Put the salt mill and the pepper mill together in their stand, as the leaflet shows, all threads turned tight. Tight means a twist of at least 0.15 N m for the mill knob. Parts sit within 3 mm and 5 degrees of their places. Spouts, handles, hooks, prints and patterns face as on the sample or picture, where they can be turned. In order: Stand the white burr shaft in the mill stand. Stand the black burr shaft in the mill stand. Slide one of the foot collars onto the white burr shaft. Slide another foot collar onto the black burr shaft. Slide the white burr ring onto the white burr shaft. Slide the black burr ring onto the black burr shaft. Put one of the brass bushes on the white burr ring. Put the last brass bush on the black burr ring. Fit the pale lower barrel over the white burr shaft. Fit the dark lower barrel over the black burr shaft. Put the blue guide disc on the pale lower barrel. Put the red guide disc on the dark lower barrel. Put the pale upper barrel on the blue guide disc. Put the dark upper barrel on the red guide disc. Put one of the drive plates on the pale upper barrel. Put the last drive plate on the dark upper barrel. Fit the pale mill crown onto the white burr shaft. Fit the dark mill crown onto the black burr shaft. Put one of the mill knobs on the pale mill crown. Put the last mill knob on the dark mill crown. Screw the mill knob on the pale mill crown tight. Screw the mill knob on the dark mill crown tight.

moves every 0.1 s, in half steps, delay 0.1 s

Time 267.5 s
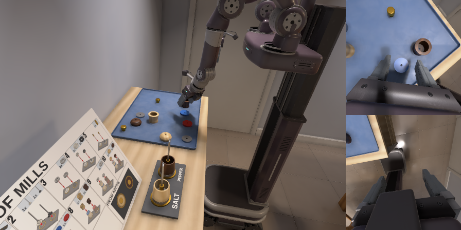C531 R573593572499600500515500599094e580467570 L527630496471586542582500557062e556513470

L502498499
hold
L502500499
L503508500
L503520500
L503536500497500500500
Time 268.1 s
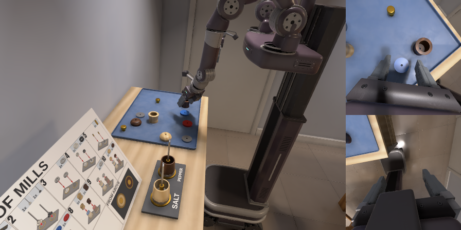C531 R573593572499600500515500599094e580467570 L527632496471586542582500557062e556513470

L502546499
L502542499500500500500
L502532499
L504520499
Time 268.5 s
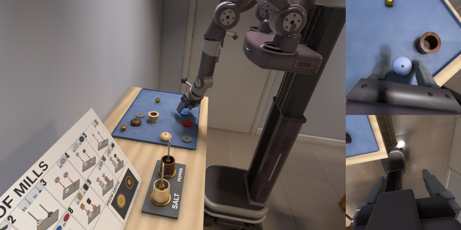C531 R573593572499600500515500599094e580467570 L527642496472586542583500556062e554524470

L503508498
hold
hold
L501500502500500500460
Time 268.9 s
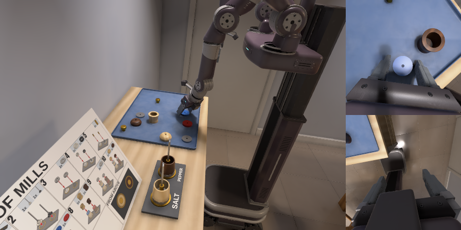C531 R573593572499600500515500599094e580467570 L527643496472586542583500557062e554525470

L501500502500500500460
L502500499500500500460
L502498499500500500490
L502498499500500500490
L500498500501500502490
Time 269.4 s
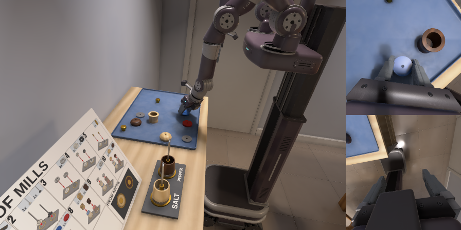C531 R573593572499600500515500599094e580467570 L527643496472587541583500556044e554525470

hold
hold
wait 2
L505486489
L506470474
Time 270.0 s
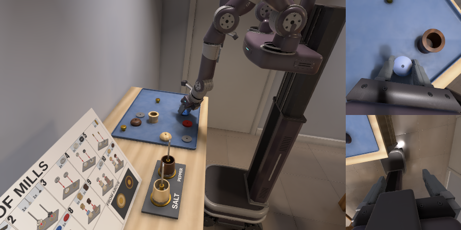C531 R573593572499600500515500599094e580467570 L527643496471586542583500556044e555524469

L509458447500498500500
L510452421500494500500
L510452404500486500500
L510456397500476500500
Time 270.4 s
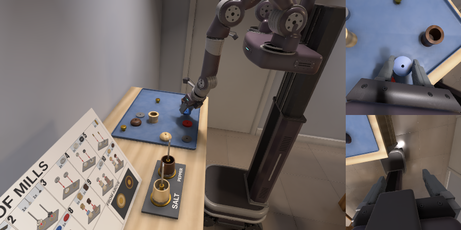C531 R573593572499600500515500599094e580467570 L528634483469586541581500559044e556515457

L508458394500470500500
L505460393501466502500
L501462388501464502500
L500466387501464502500
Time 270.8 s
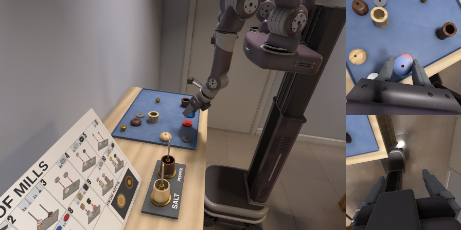C531 R573593571499600500515500599094e580467570 L530625459460585534565500576044e563506441

L500468390501464502500
L497468389500464500500
L494468389500464500500
L492468385500464503500
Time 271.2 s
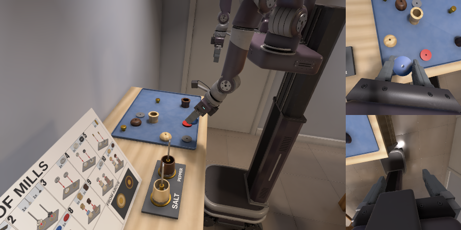C531 R573593571499600500515500599094e580467570 L529618435451584523543500590044e569501428

L489470385500464503500
L485468386500464503500
L481470388500464503500
L479470385500462503500
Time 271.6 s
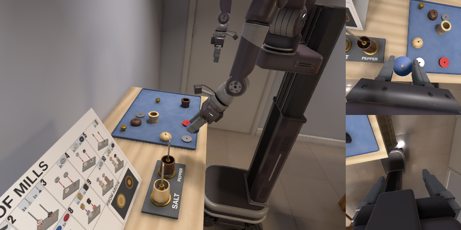C531 R573593571499600500515500599094e580467570 L526612411445583511518499598044e573498420

L475472385498462501500
L470472389498464501500
L464470391497468502500
L459472394498472504500
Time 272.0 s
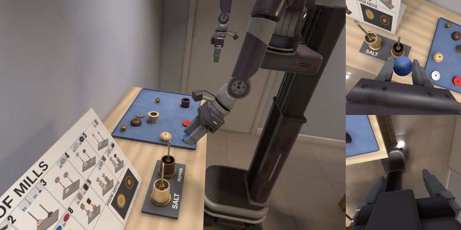C531 R573593571499600500515500599094e580467570 L521607389444583498495499600044e572497414

L457474405500482503500
L458478417498490501500
L467484440
L477488465
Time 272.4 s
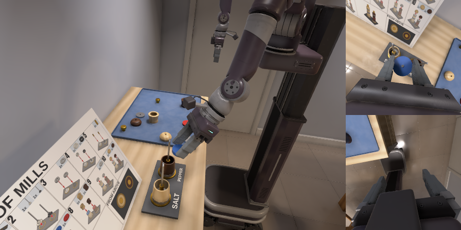C531 R573593571499600500515500599094e580467570 L512602369443582490481499598044e569498407

L490490485
hold
hold
hold
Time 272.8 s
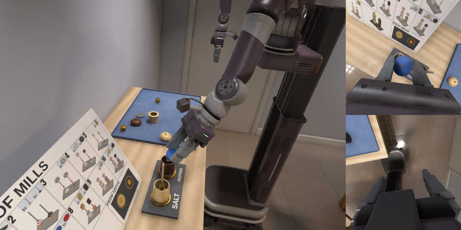C531 R573593571499600500515500599094e580467570 L509601364443582489480500598044e568499405

hold
hold
L501498504
hold
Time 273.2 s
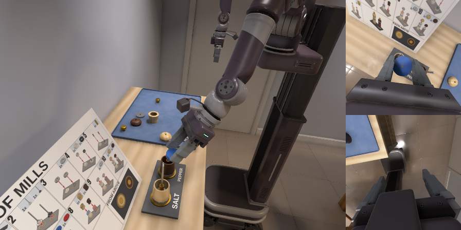C531 R573593571499600500515500599094e580467570 L509601364443582489480500598044e568499405

hold
hold
L487498492
L473498483
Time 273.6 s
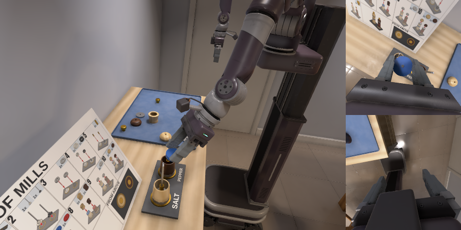C531 R573593571499600500515500599094e580467570 L508601364443582489480500598044e567500405

L470502482
L476504483
L486508490
L495510496
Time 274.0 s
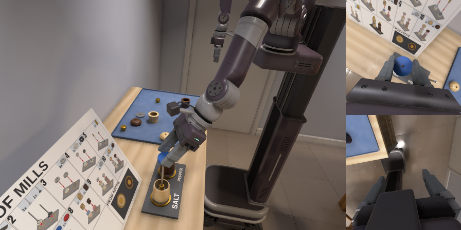C531 R573593571499600500515500599094e580467570 L502602360444582489481499598044e564505404

L503512500
L507514503
L505512504
L504510502
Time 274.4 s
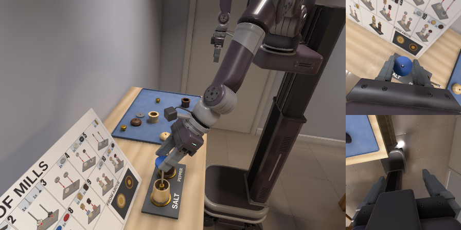C531 R573593571499600500515500599094e580467570 L502606360443582489480499598044e564508403

hold
hold
hold
hold
hold
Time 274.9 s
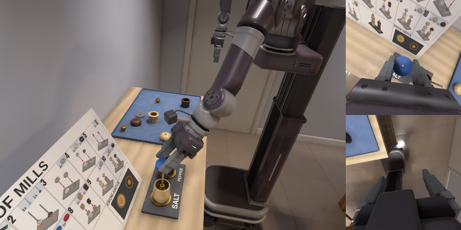C531 R573593571499600500515500599094e580467570 L502607360443582489480500598044e564508403

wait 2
L501504502500500493500
L500514503502500486500
L500524503502500489500
L501536502500500493500
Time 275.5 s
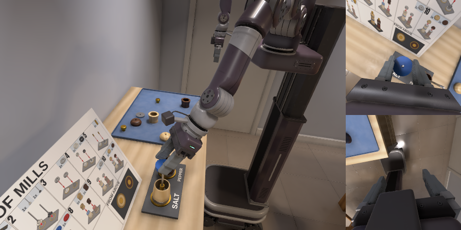C531 R573593571499600500515500599094e580467570 L502608360448585490480500598044e562509403

L503550500
L503558500
L503552500
L501538502
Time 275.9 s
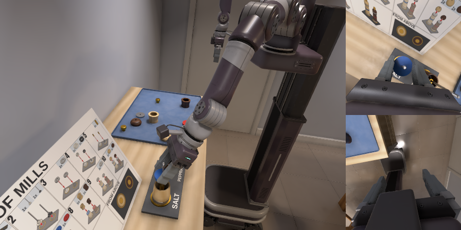C531 R573593571499600500515500599094e580467570 L501619360451586490481500598044e561519403

L502524503500500500500
L504512502
L503504500
hold
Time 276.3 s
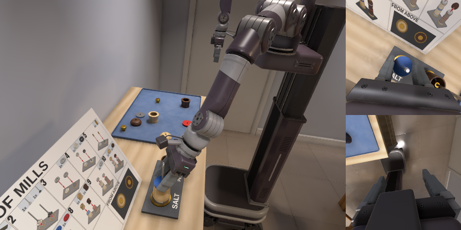C531 R573593571499600500515500599094e580467570 L501626360451586490481500598044e560525403

hold
L502496503500500500514
hold
hold
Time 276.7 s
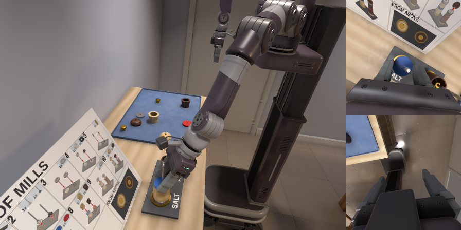C531 R573593571499600500515500599094e580467570 L501626360451587490481500598058e560525403

L503498500
L506496501
L516490506
L533480511
L556468524
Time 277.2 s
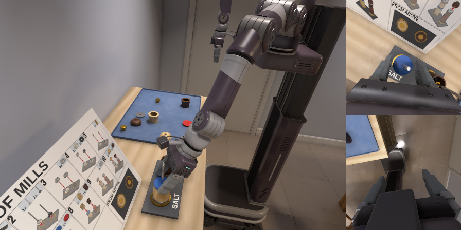C531 R573593571499600500515500599094e580467570 L503625360451587490481500598058e561524402

L575460540
L582460559500506500500
L575470577502514499500
L560482595502524499500
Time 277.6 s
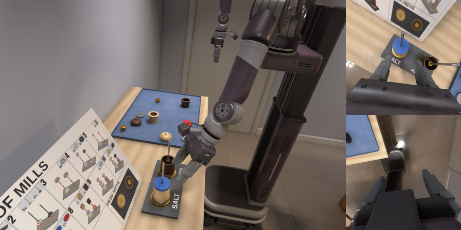C531 R573593571499600500515500599094e580467570 L518617370450586491483501599058e570507406

L544492606502530499500
L529504612502532499500
L518510615502532499500
L509516616503532500500
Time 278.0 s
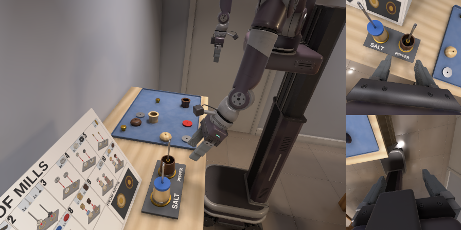C531 R573593571499600500515500599094e580467570 L527616389450586500501501600058e573503412

L504518615501532502505
L501520618500534500500
L498522614502534499500
L497522613503532500500
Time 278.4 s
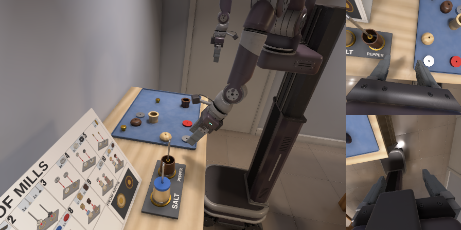C531 R573593571499600500515500599094e580467570 L527621416452587513527501596063e569505424

L497522613501532502500
L497522613501532502500
L497520613501532502500
L503516614500530500500
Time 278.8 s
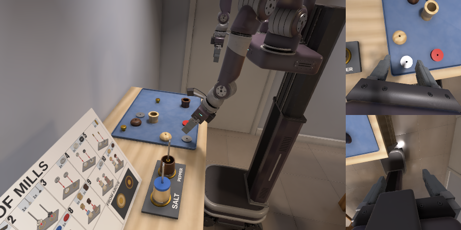C531 R573593571499600500515500599094e580467570 L526626440456587524549501587063e565509436

L504514613500526500500e469512559
L508512605503518500500e467508558
L511508591503510500500e476506556
L510502566e483502544
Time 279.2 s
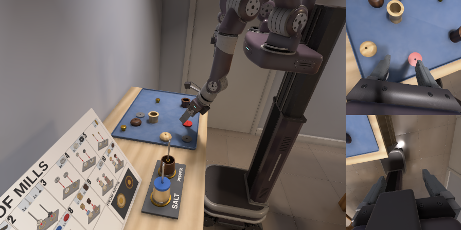C531 R573593572499600500515500599094e580467570 L528630463461587531562500578063e559511449

L509500540e485500528
L507498520e492500513
Le496500505
hold
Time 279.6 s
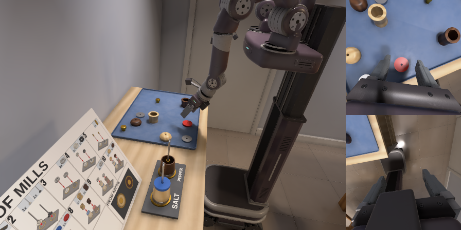C531 R573593572499600500515500599094e580467570 L529630471461587531563500578063e557511453

hold
hold
hold
L502500499
hold
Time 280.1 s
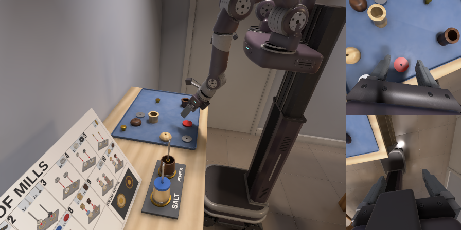C531 R573593572499600500515500599094e580467570 L529630471461587531563500578063e557511453

hold
hold
L501508502
L501522502
L503536500
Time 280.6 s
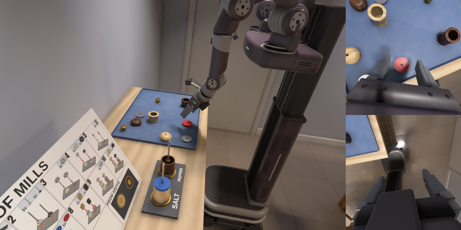C531 R573593572499600500515500599094e580467570 L529632471461586532563500578063e557514453

L502546499
L502544499
L502532499
L503518500
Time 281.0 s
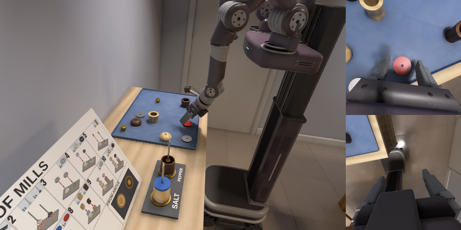C531 R573593571499600500515500599094e580467570 L529641471461586532563500578063e556523452

L503508500
L503502500
hold
hold
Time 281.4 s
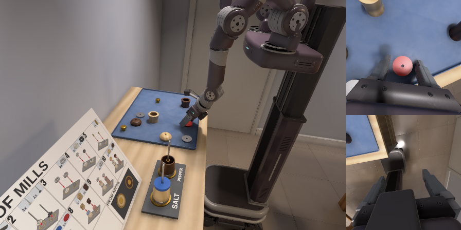C531 R573593572499600500515500599094e580467570 L529643471461586532563500578063e556524452

L500498500500498500460
L502500499500498500460
L503500500498500501460
L503500500498500501490
L503500500500500500490
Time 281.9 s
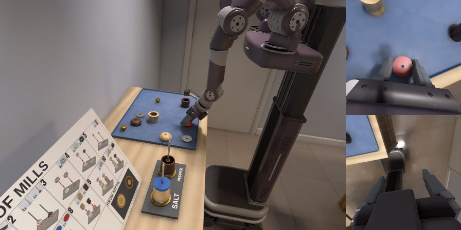C531 R573593572499600500515500599094e580467570 L528643471460587531562501578048e556524453

L503500500500500500490
hold
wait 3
L501484492
L498468480
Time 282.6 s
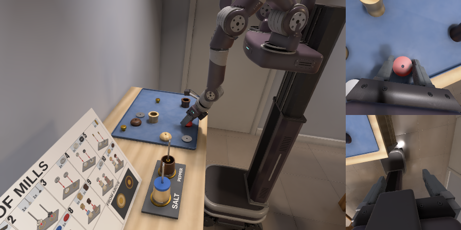C531 R573593572499600500515500599094e580467570 L529643470461587531562501578048e556523452

L495450455501498502500
L489438429501492502500
L485436410501484502500
L483440401501476502500
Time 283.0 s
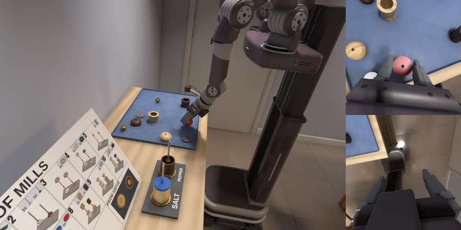C531 R573593572499600500515500599094e580467570 L526632459458586530559501581048e558512442

L481444398502472503500
L480446396502472503500
L480450396502472503500
L482452395501470504500
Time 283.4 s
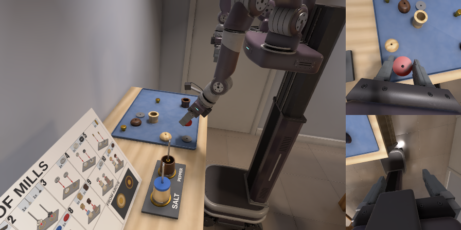C531 R573593571499600500515500599094e579467570 L523621439452584523544500590048e562505432

L482452392500470503500
L482454392500470503500
L482454392501470504500
L482456395501472504500
